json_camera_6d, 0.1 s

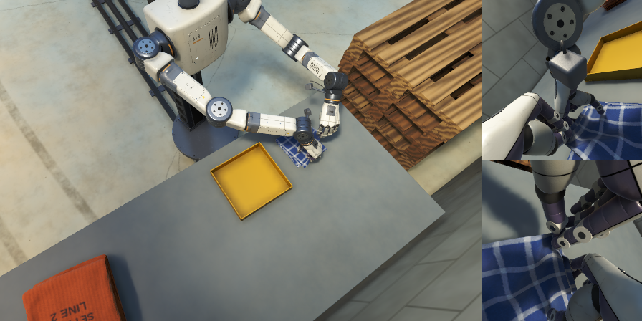R 290 -35 1308, -24 34 91, 94 31 13, 40, tips 15 19 125, 24 74 125, 6 74 125, -10 40 66, -22 39 59. L 340 -119 1256, -5 58 81, 13 -80 58, 0, tips 12 -46 123, 22 -47 124, 5 -52 128, -12 -47 122, -27 -49 110. Base. Camera 2006, 2 -40 -91
{"right": {"position": [0.290, -0.035, 1.308], "rotation": [0.237, -0.886, 0.397, 0.942, 0.310, 0.128], "gripper": 0.040, "thumb": [0.015, 0.019, 0.125], "index": [0.024, 0.074, 0.125], "middle": [0.006, 0.074, 0.125], "ring": [-0.010, 0.040, 0.066], "little": [-0.022, 0.039, 0.059]}, "left": {"position": [0.340, -0.119, 1.256], "rotation": [-0.991, -0.131, 0.037, 0.128, -0.803, 0.582], "gripper": 0.000, "thumb": [0.012, -0.046, 0.123], "index": [0.022, -0.047, 0.124], "middle": [0.005, -0.052, 0.128], "ring": [-0.012, -0.047, 0.122], "little": [-0.027, -0.049, 0.110]}, "base": [0.000, 0.000, 0.000]}

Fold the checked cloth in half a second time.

{"right": {"position": [0.287, -0.034, 1.307], "rotation": [0.263, -0.881, 0.393, 0.934, 0.334, 0.126], "gripper": 0.040, "thumb": [0.015, 0.020, 0.125], "index": [0.024, 0.074, 0.126], "middle": [0.006, 0.074, 0.126], "ring": [-0.010, 0.041, 0.066], "little": [-0.021, 0.039, 0.059]}, "left": {"position": [0.340, -0.119, 1.256], "rotation": [-0.991, -0.131, 0.037, 0.128, -0.803, 0.582], "gripper": 0.000, "thumb": [0.017, -0.064, 0.116], "index": [0.020, -0.037, 0.120], "middle": [0.004, -0.043, 0.123], "ring": [-0.012, -0.047, 0.122], "little": [-0.028, -0.049, 0.110]}, "base": [0.000, 0.000, 0.000]}
